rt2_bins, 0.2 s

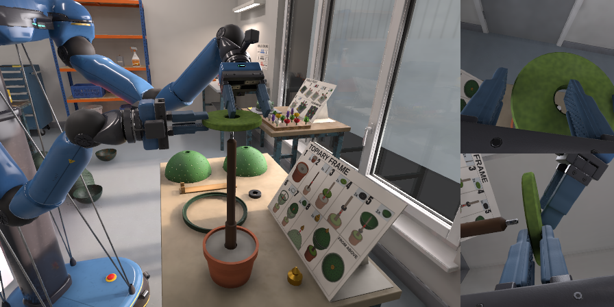R 663 -79 440, 87 50 0, -1 0 100, 13. L 752 -29 458, 39 -67 -63, -87 -50 0, 66. Base. Camera 871 -586 595, -25 89 -39, 96 28 1

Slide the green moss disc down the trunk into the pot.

0 128 129 123 128 128 128 255 127 130 140 128 128 128 75 128 128 128
